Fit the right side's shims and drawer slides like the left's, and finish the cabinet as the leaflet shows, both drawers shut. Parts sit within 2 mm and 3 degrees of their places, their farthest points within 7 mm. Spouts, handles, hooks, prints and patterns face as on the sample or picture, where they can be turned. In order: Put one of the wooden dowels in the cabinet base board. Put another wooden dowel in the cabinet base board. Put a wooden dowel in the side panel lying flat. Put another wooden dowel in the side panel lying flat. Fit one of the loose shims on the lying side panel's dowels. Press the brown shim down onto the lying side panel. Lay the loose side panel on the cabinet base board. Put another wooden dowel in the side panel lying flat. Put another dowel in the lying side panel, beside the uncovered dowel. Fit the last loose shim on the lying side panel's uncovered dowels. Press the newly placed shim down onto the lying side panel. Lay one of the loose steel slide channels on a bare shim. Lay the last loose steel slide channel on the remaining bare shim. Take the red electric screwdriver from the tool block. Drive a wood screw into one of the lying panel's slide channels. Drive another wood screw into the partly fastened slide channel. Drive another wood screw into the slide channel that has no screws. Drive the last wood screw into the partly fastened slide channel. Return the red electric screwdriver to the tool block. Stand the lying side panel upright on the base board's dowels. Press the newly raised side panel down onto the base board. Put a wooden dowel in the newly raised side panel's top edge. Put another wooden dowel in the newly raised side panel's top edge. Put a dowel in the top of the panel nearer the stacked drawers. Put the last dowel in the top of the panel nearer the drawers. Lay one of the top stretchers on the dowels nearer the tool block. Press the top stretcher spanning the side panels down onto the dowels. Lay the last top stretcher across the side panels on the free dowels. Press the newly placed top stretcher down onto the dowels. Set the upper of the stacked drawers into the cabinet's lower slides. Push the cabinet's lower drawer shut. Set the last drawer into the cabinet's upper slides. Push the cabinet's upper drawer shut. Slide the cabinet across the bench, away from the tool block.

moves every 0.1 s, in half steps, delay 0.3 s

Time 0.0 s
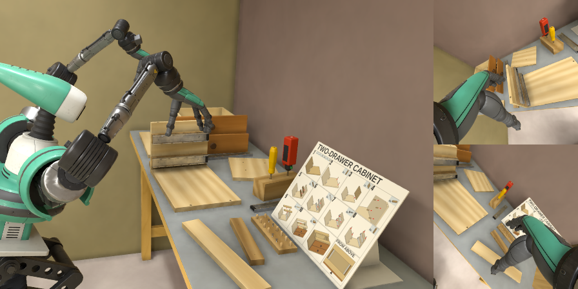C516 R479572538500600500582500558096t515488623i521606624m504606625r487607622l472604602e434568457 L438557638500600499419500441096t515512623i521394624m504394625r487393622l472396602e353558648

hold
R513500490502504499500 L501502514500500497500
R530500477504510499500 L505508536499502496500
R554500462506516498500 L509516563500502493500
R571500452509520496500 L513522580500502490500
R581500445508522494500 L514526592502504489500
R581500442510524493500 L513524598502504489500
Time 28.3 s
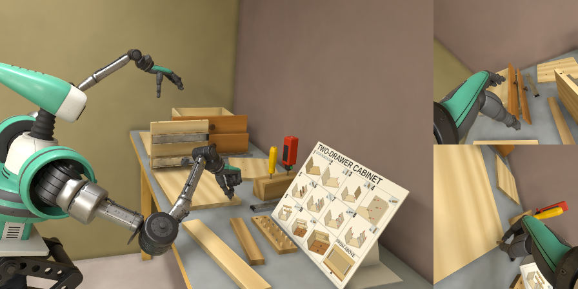C516 R519644590533594493547490588000t515539625i516557625m507544564r490542557l478541552e465636500 L451575711531595499418526449096t515512623i521394624m504394625r487393622l472396602e354579662

hold
hold
R500502500
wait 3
R500504500
R499506498
R499508498
R502508499
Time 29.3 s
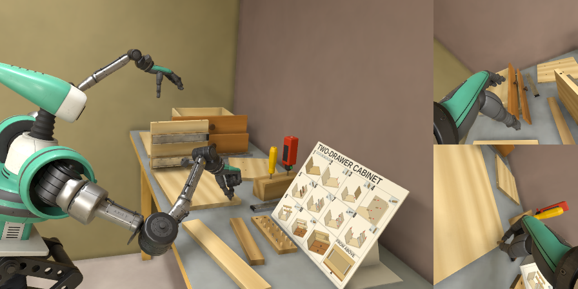C516 R519645590533594493547490588000t515538625i516557625m507544564r490542557l478541552e465637500 L451575711531595499418526449096t515512623i521394624m504394625r487393622l472396602e354579662

hold
hold
R500502500t503506498
R500498500t502505498i500495498m500500501r500500501
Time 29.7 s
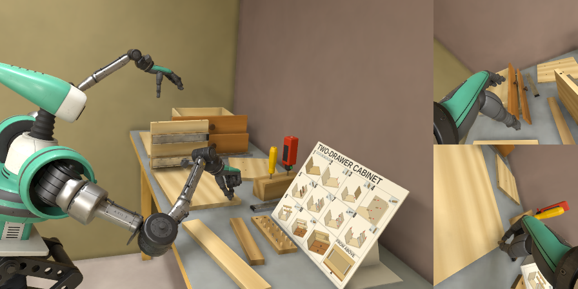C516 R519645590533594493547490588000t515539624i516557625m507544564r490542557l478541552e465637500 L451575711531595499418526449096t515512623i521394624m504394625r487393622l472396602e354579662

R500492500t502504499i500496499m500500502l501499501
R500488500t501504499m500500503r500500502l501499502
R500480500t501503499r500500502
R499478498t500503499i500497499m500500502r500500502l500499502
R499484498t499502499m500499502r500499502
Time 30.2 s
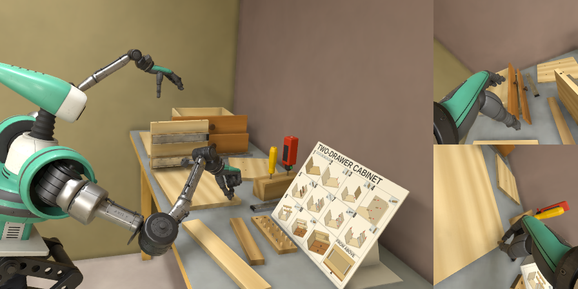C516 R519644590533594493547490588000t516538625i516557626m507544566r490542559l479541553e465636501 L451576711531595499418526449096t515512623i521394624m504394625r487393622l472396602e354579662

Rt499501500m500499502l500500502
Rt499499501i500500501m499500506r500499505l501499505
R500500500t499502501i500498501
Rt499503500i500496500
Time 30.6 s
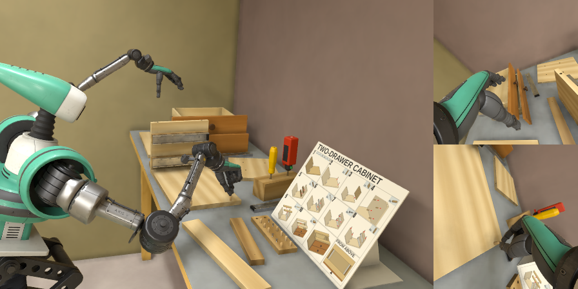C516 R519641590533594493547490588000t516541624i516554625m507543569r490541561l478540556e466635501 L451575711531595499418526449096t515512623i521394624m504394625r487393622l472396602e354579662

Rt500503499m500500501l500501500
Rt500504499i501496499m500500498r500500499l500501498
Rr500500498
hold
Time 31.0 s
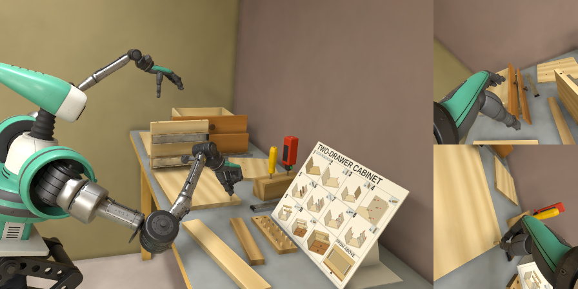C516 R519641590533594493547490588000t515541625i516553626m506544573r490540565l479540559e466635501 L451575711531595499418526449096t515512623i521394624m504394625r487393622l472396602e354579662

Rm500500499l500500499
R502492496t500502499i500498499
R506478488t500497500i499502500m500500501r500500501l500500501
R517472470t500492500i499508500m500500502r500500502
R534482445498500501500t500490500i499509500
R547494425l501500501
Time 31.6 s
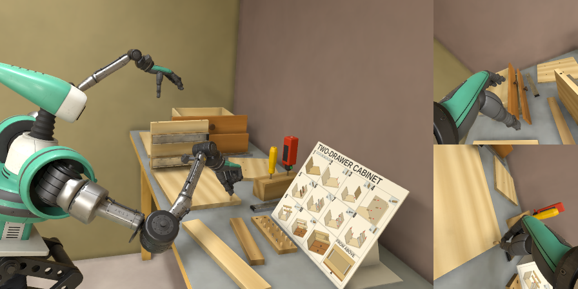C516 R520639589533594493547490588000t515541625i516554626m506544572r490540564l478540558e466635501 L451576711531595499418526449096t515512623i521394624m504394625r487393622l472396602e354579662

R552498416498500501500m500500501r500500501
R553500413497500500500
R553498413497500500500
R551498415
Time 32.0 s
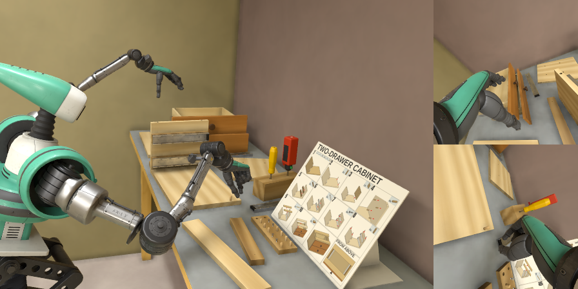C516 R528637575532594492547491588007t515531625i516562626m506544574r490540566l479540559e465632493 L451575711531595499418526449096t515512623i521394624m504394625r487393622l472396602e354579662

R548498417498500501500l500499500
R540508433
R525522456
R511524482
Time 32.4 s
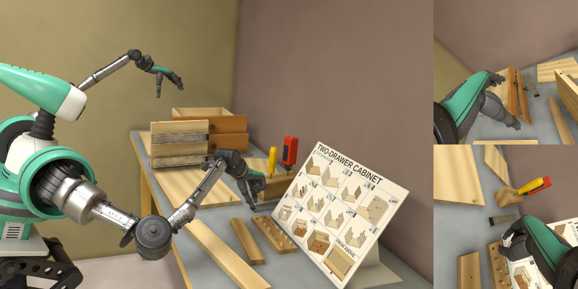C516 R540637556532594491547492588007t515531625i515562626m506544575r490540566l479539560e464630484 L451575711531595499418526449096t515512623i521394624m504394625r487393622l472396602e354579662

R502512493
hold
hold
hold
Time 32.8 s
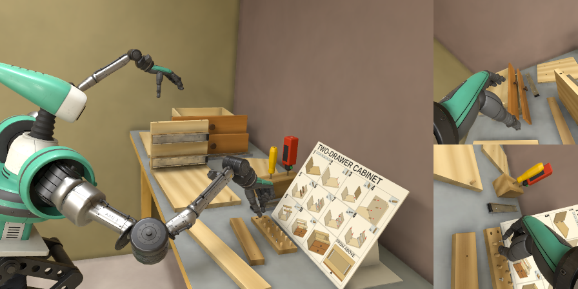C516 R542640552532594491547493588007t515531625i515562626m506544575r490540566l479539559e462630481 L451576711531595499418526449096t515512623i521394624m504394625r487393622l472396602e354579662

R498510501498500501500
R500522503
R501526502
R500522500499502498500
R499516498
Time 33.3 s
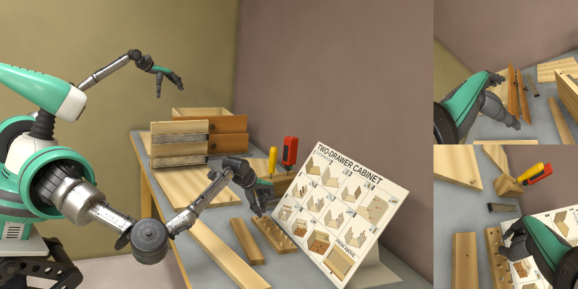C516 R542642552531594490547493588007t515531625i515562626m506544575r490540566l479539559e462631481 L451575711531595499418526449096t515512623i521394624m504394625r487393622l472396602e354579662

R499512498
hold
hold
hold
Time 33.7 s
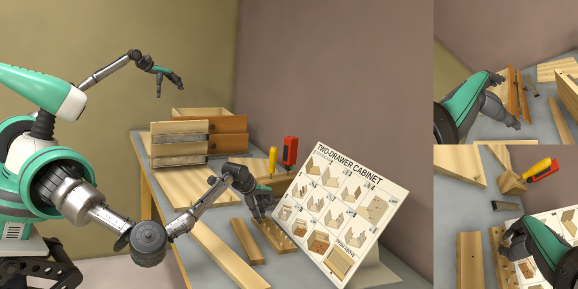C516 R542646552532594489548494588007t515531625i515562626m506544575r490540566l479539559e461632480 L451575711531595499418526449096t515512623i521394624m504394625r487393622l472396602e354579662

hold
hold
hold
hold
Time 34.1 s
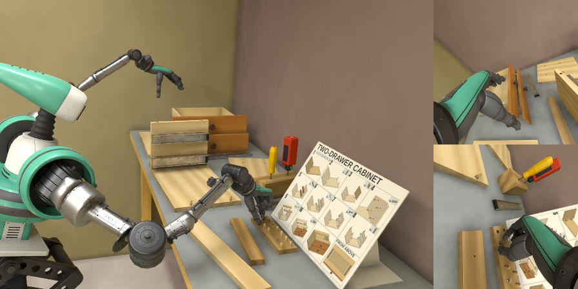C516 R542647552532594489548494588007t515531625i515562626m506544575r490540566l479539559e461632480 L451575711531595499418526449096t515512623i521394624m504394625r487393622l472396602e354579662

Rt500506500i501494500
hold
Rt500506500i501493500
Rt500505500i500493500
Rt500502499i500496499
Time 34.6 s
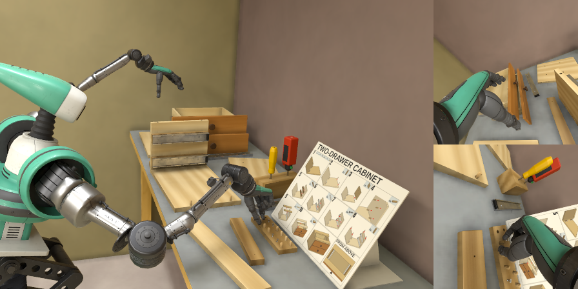C516 R542647552532594489548494588003t515534625i516559626m506544575r490540566l479539559e461632480 L451575711531595499418526449096t515512623i521394624m504394625r487393622l472396602e354579662

Rt501506498i501493497m500500498r500500499l500501499
Rt501509497i501493497m500500497r500500497l501500497
Ri501495498m500500497l501500497
Rt501509497i501496498m500500497r500500497l501500497
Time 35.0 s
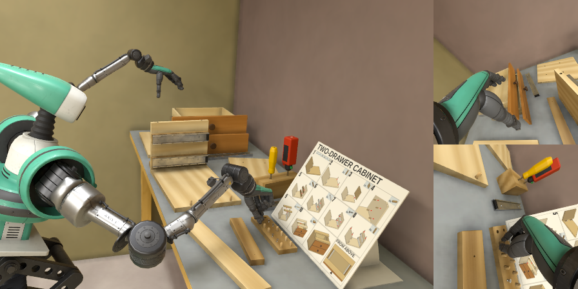C516 R542646552532594489548494588000t515535625i516553626m506544574r490540566l479539559e461632480 L451575711531595499418526449096t515512623i521394624m504394625r487393622l472396602e354579662

Ri501496498m500500497r500500497
Ri500496498m500500497r500500497l500500498
hold
Ri501496498m501500497r500501497l500501498
